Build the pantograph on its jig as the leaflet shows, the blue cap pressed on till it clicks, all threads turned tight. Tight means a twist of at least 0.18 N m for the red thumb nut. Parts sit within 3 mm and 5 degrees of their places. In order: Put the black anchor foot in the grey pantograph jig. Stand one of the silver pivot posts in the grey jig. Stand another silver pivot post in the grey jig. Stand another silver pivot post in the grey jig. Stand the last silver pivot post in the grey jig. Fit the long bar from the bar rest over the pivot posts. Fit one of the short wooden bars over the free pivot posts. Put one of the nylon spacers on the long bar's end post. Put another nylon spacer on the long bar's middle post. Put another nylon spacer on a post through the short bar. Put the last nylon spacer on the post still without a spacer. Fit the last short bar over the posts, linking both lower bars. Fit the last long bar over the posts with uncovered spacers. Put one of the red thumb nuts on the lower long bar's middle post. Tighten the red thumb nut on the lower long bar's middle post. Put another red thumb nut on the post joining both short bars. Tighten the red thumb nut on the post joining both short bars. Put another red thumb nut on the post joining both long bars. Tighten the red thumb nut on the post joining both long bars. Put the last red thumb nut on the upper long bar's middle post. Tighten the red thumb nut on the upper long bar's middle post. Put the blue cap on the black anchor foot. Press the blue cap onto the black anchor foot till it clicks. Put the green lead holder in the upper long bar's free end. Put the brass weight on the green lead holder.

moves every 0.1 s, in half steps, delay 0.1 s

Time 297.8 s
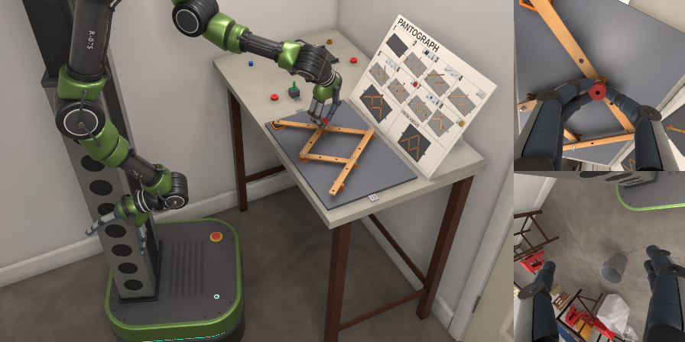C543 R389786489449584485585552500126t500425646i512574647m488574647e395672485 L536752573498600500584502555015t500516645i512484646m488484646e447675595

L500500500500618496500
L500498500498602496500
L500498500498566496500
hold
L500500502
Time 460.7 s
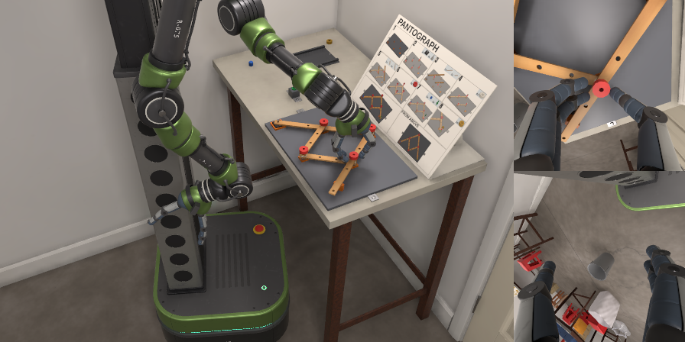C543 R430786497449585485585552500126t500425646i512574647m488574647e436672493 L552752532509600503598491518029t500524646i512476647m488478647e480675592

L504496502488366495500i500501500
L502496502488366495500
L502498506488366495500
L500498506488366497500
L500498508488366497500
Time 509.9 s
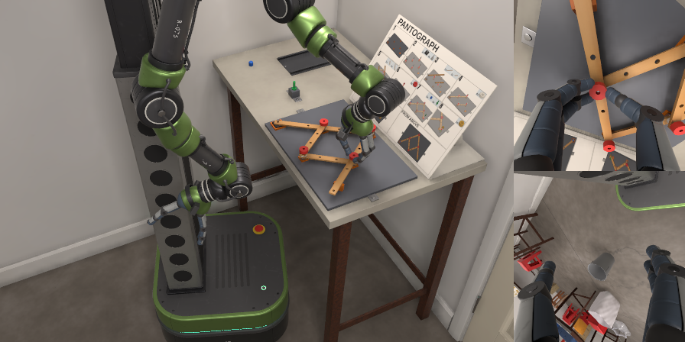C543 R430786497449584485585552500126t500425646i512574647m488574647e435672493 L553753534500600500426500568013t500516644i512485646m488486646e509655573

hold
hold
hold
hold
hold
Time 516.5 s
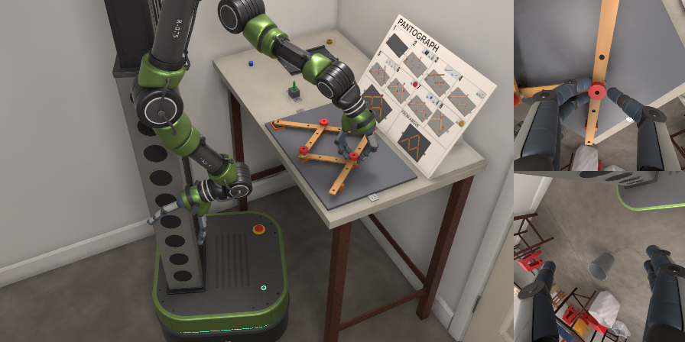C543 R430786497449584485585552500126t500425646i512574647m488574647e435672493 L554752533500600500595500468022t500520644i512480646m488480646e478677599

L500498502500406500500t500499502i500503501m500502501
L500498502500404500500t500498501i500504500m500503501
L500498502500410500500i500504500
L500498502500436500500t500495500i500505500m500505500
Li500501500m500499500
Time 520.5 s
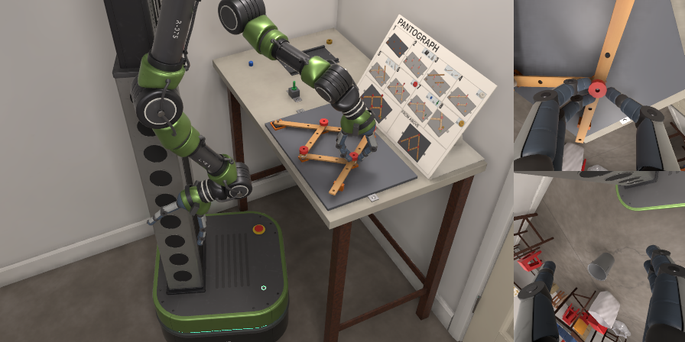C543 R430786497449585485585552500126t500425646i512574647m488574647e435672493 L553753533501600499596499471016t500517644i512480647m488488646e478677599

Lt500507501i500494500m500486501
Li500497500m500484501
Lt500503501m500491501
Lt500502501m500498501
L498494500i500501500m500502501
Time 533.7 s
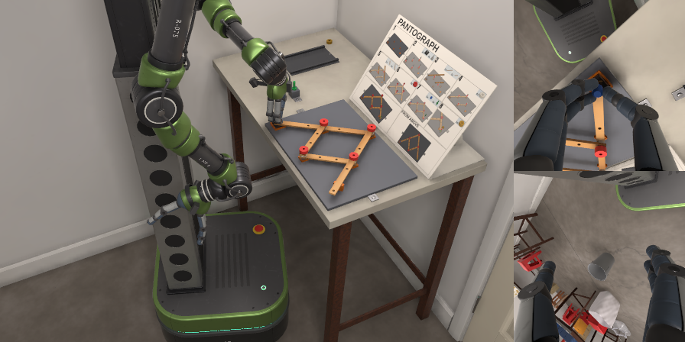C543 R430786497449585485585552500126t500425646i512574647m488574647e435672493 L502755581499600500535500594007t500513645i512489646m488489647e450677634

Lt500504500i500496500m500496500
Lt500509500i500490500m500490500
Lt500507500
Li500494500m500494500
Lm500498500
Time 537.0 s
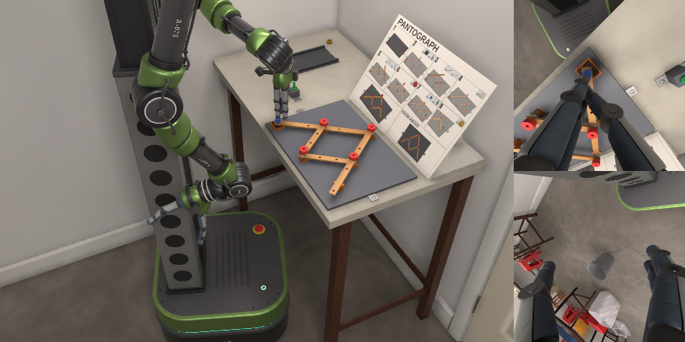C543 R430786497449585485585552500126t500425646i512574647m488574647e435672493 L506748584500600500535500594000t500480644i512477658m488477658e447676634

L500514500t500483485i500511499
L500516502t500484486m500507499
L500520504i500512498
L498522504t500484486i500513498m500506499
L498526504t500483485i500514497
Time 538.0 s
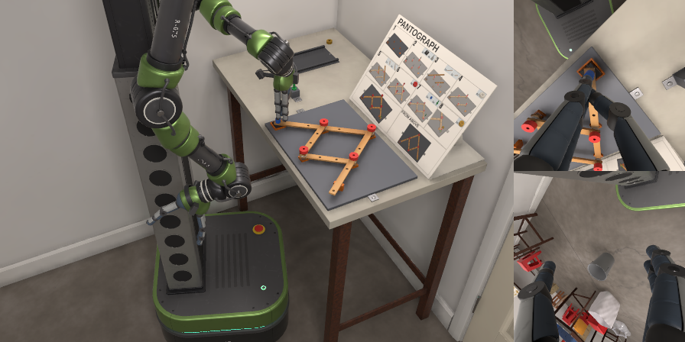C543 R429786497449585485586552500126t500425646i512574647m488574647e435672493 L506750583499600497535503593000t500483643i512481657m488480658e447676633

Li500515497m500503500
Lt500482484i500516497
Lt500483484i500515497m500502500
L500526510t500483484
L500514510t500483484i500514497
L500502510i500513497
L500492510i500512497
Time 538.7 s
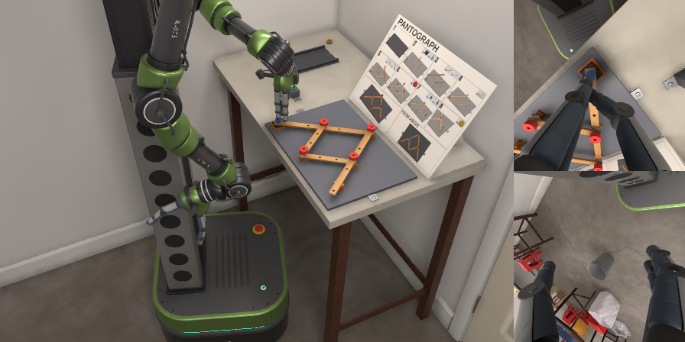C543 R430786497449585485586552500126t500425646i512574647m488574647e435672493 L506750583498600497535503594000t500484641i512482657m488480658e447677633

L500480508i500512498
L500470506i500507499
L500470502t500482484i500505499
L498482500i500504499
hold
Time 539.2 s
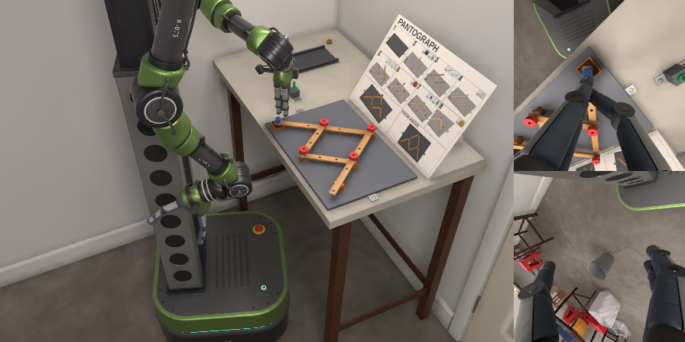C543 R430786498449584485585552500126t500425646i512574647m488574647e435672493 L506745584500600500535500594000t500484641i512483657m488480658e447676634

L500498500
hold
hold
Lt500487489i500501500m500499500
Lt500504499i500486501m500484500
Lt500536508i500467498m500467498
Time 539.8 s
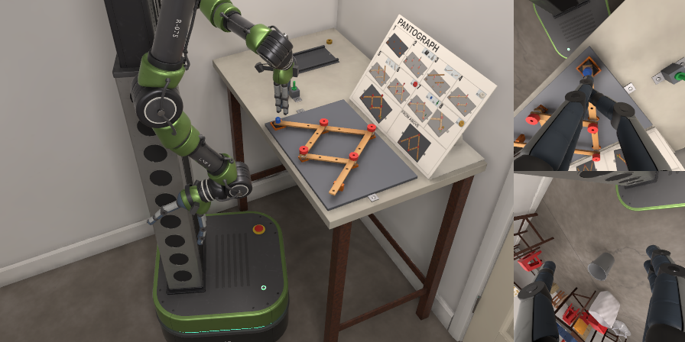C543 R430786498449585485585552500126t500425646i512574647m488574647e435672493 L506744584500600500535500594000t500484641i512482657m488479658e447676634

Lt500570507i500448492m500454493
Lt500586500i500452489m500453489
Lt500563495m500465489
Lt500535493m500481493
Li500490496
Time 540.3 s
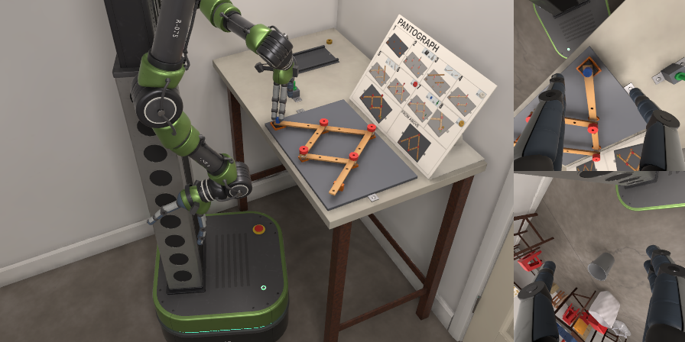C543 R430786497449585485585552500126t500425646i512574647m488574647e435672493 L506744584500600500535500594119t500569645i512434652m488431651e447676634

Li500491496m500495497
L500498500t500487500i500502497m500504498
L500494502t500484501i500507497m500508498
L500490504t500484501
L502490510t500485500
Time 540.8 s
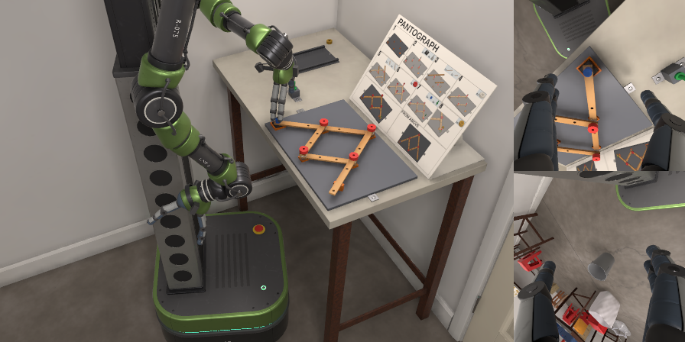C543 R430786497449585485585552500126t500425646i512574647m488574647e435672493 L506744584500600500535500594110t500564644i512436649m488436649e446676634

L505492516t500485501i500506499m500505499
L507494520t500485501i500509499m500508499
L507496524498500502500t500486501i500509499m500508499
L509498526t500487500i500510499m500508498
L509498528t500488500i500511499m500509499
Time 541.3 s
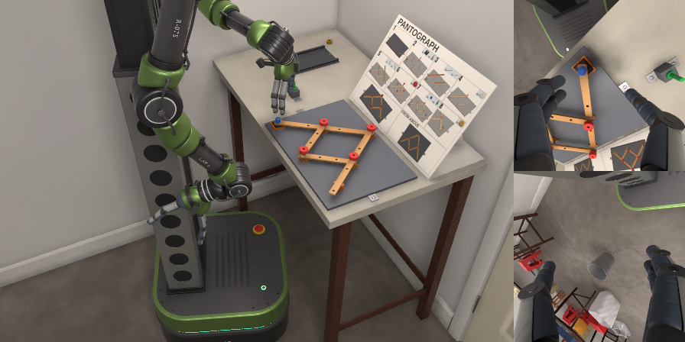C543 R430786497449585485585552500126t500425646i512574647m488574647e435672493 L507742588500600500535500594083t500545645i512446647m488444647e444676635

L509498530500500502500t500488500i500512500m500511500
L511500531t500488500i500512500m500513500
L512500533498500502500t500488500i500512500m500512500
L512500533t500488500i500512500m500512500
L512500533t500495500i500512500m500512500
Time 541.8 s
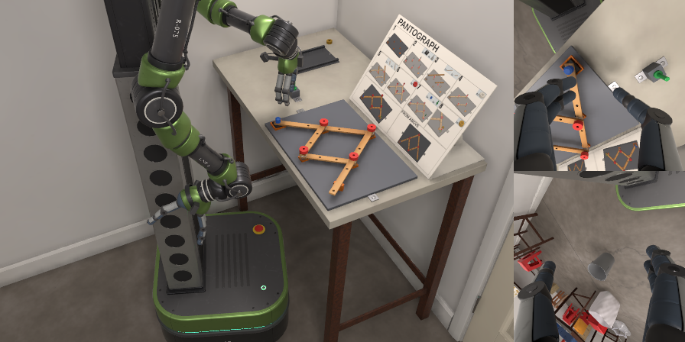C543 R430786497449585485585552500126t500425646i512574647m488574647e435672493 L510742595498600498535503594046t500525645i512463646m488461647e439675633

L512500533500500502500t500495500i500512500m500512500
L512500533t500498500i500512500m500512500
L512500533i500511500m500512500
L512500533498500502500t500497500i500501500m500501500
L512500533t500494498i500502499m500503499
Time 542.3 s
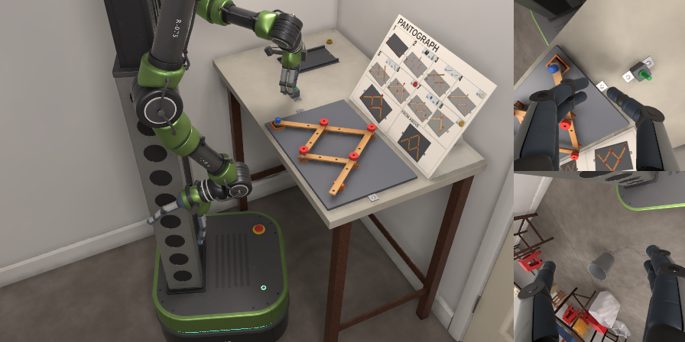C543 R430786497449585485585552500126t500425646i512574647m488574647e435672493 L512742602496600498535503594025t500519645i512478647m488476647e435674631

L512500533t500499500i500501500m500501500
L512500533t500497499i500505499m500505499
L512498533500500502500t500495498i500507498m500508498
L512498533t500502500i500499500m500500501
L512500533t500504501i500500501m500501501
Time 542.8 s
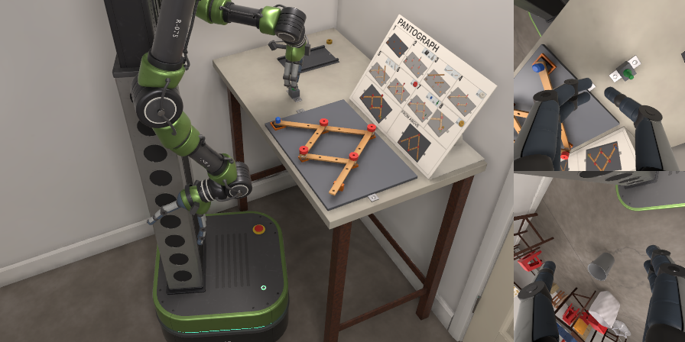C543 R430786497449585485585552500126t500425646i512574647m488574647e435672493 L515742610495600496535505593013t500514644i512484645m488482645e432674626

L511500531500500502500
L511500530i500500501
L509500526498500502500
L509500524
L507500522
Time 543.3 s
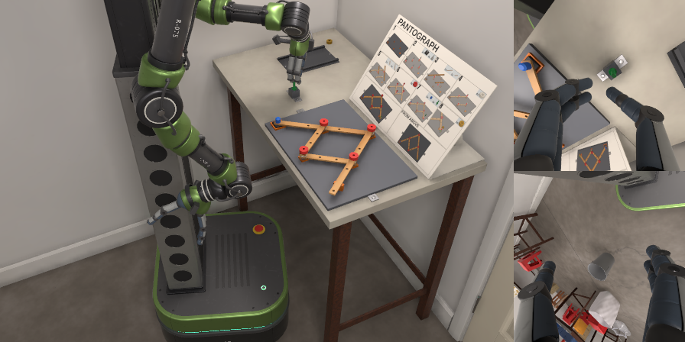C543 R430786497449585485585552500126t500425646i512574647m488574647e435672493 L518742616493600496535506593019t500519645i512482647m488482647e432674622

L507500520
L505500518
L505500514
L504500510
hold
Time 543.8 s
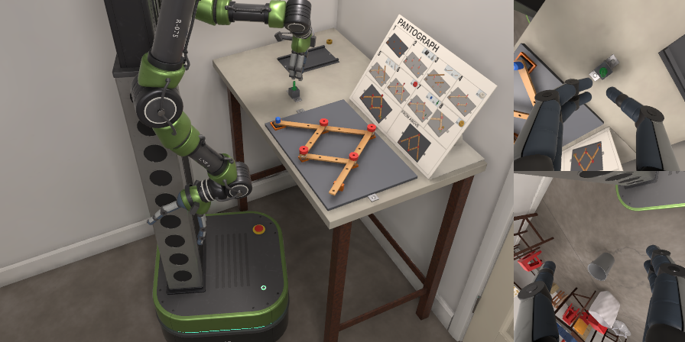C543 R430786497449585485585552500126t500425646i512574647m488574647e435672493 L519742621493600495535507593019t500519645i512482647m488482647e432675619

hold
hold
L494516502498500502500
L488532505
L486542505
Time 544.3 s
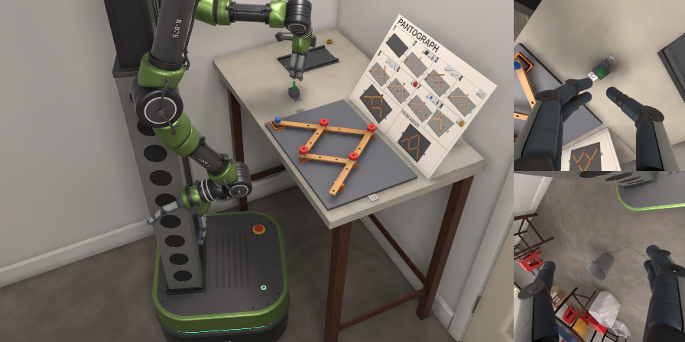C543 R430786497449585485585552500126t500425646i512574647m488574647e435672493 L519745621492600495535508593019t500519645i512482647m488482647e432675618

L488540505
L492532502
L496524502
L498516500
L500510500
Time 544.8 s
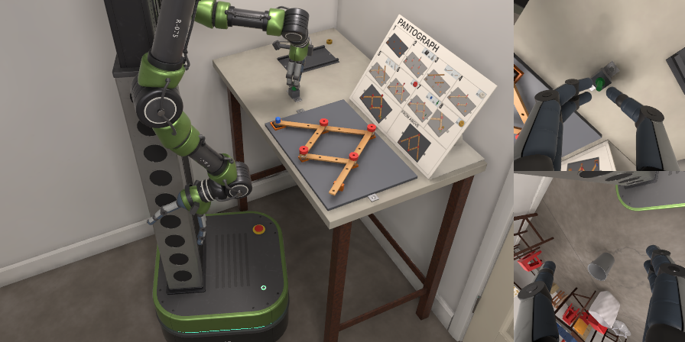C543 R430786497449585485585552500126t500425646i512574647m488574647e435672493 L517751622492600495535508593019t500519645i512482647m488482647e432674618

hold
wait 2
Lt500496500i500505500m500505500
hold
Lt500496500i500505500m500505500
Lt500496500i500505500m500506500
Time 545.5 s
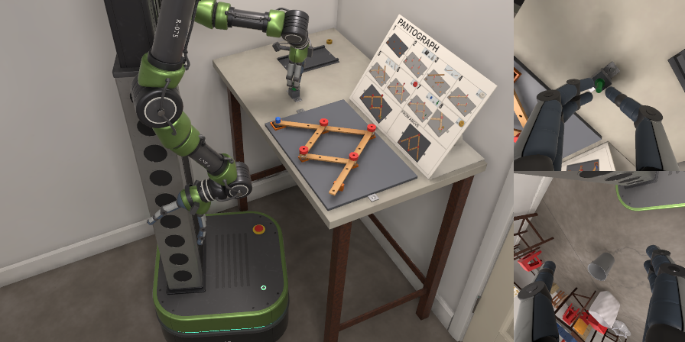C543 R430786497449585485585552500126t500425646i512574647m488574647e435672493 L517752622492600495535508593014t500516645i512485647m488485647e432675618

Lt500496500i500505500m500506500
Lt500496500i500505500m500506500
Lt500496501i500506500m500506500
Lt500496501i500506500m500505500
L500498500t500499500i500501500m500501500
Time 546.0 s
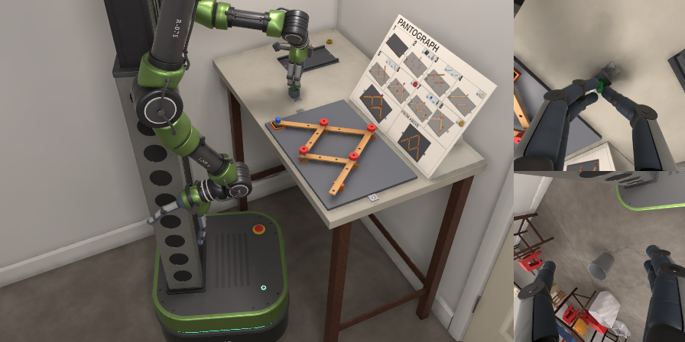C543 R430786497449585485585552500126t500425646i512574647m488574647e435672493 L517752622492600495535508593001t500511646i512491647m488493647e432674618

L500494500t500497498i500503498m500502499
L500486500t500496497i500504497m500502498
L500476500t500494497i500506497m500504498
L500466500t500495498
L500458500t500496499
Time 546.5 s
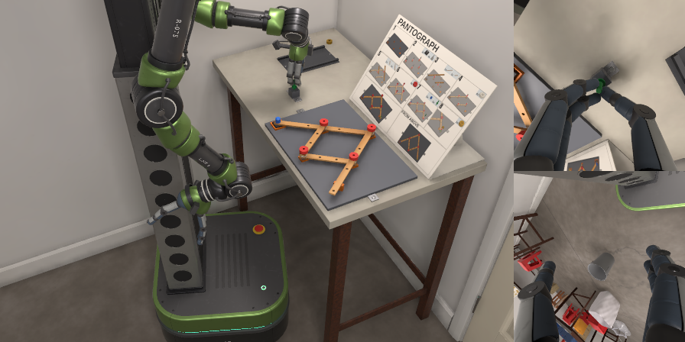C543 R430786498449585485585552500126t500425646i512574647m488574647e435672493 L517750622492600495535508593000t500509645i512491647m488496646e432674618

L500456500i500507498
L500460500
L500472502
L500484502
hold
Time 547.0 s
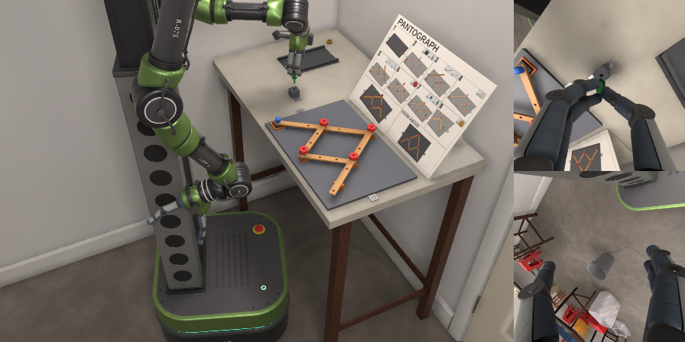C543 R430786497449585485585552500126t500425646i512574647m488574647e435672493 L517741622492600495535508593000t500509645i512492647m488498645e430674618

hold
hold
L505482478500504500500
L510466451500510500500
L518466411500518500500
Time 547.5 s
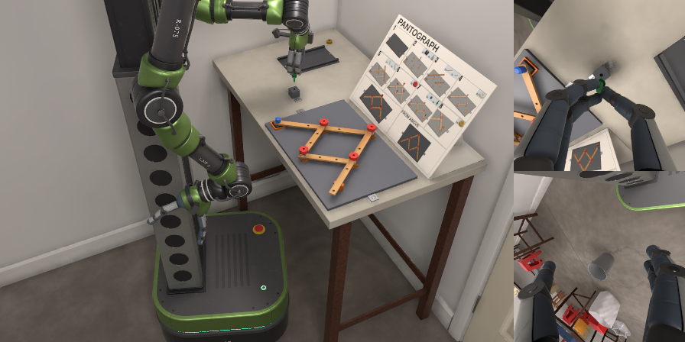C543 R430786498449585485585552500126t500425646i512574647m488574647e435672493 L517739620492600495536508593000t500509645i512492647m488498645e431674620

L522482379500524500500
L525494357500528500500
L527500349500530498500
L527500349498532500500
L527500349498532500500
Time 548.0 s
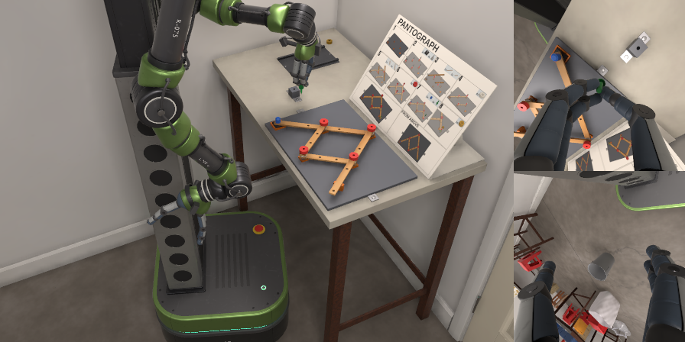C543 R430786498449585485585552500126t500425646i512574647m488574647e435672493 L522735596492600497552506585000t500509645i512492647m488498645e443677626

L527500347498532500500
L527500347498530500500
L527500349498530500500
L527500349498530500500
L527500349500532500500
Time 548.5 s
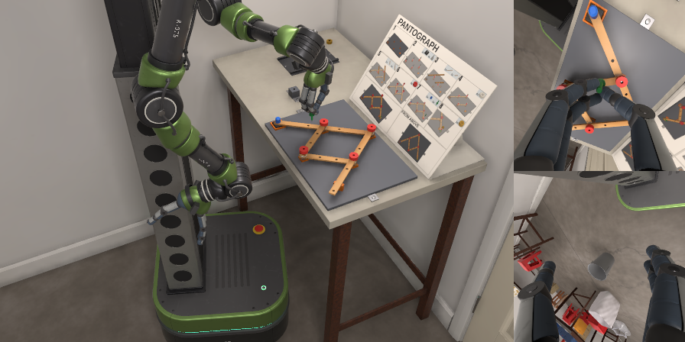C543 R430786497449585485585552500126t500425646i512574647m488574647e435672493 L528736558492600499572506569000t500509645i512492647m488498645e466679610

L527500351500532500500
L527498351498532500500
L527498351498530500500
L527498351498530502500
L525500355498530502500
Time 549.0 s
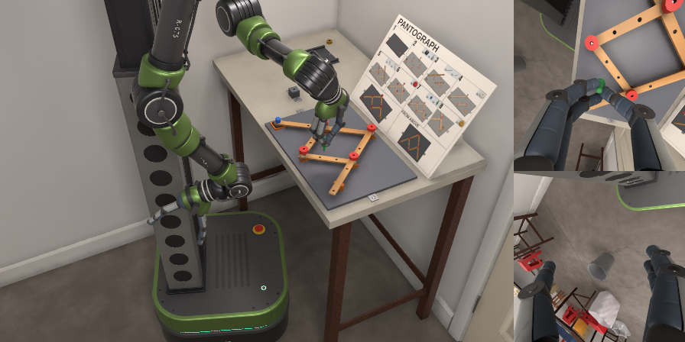C543 R430786497449585485585552500126t500425646i512574647m488574647e435672493 L534736524492600502587506549000t500509645i512492647m488498645e480673585

L522506371498528500500
L517514393498522500500
L511520435498514500500
L505522472
L500518498
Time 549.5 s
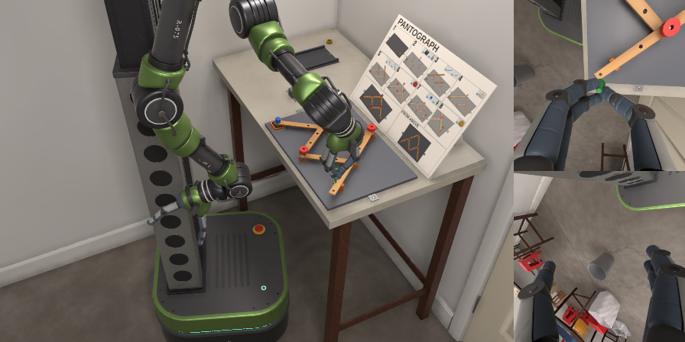C543 R430786497449585485585552500126t500425646i512574647m488574647e435672493 L538739500491600504594507534000t500509645i512492647m488498645e488662566

L498508504
hold
hold
hold
hold
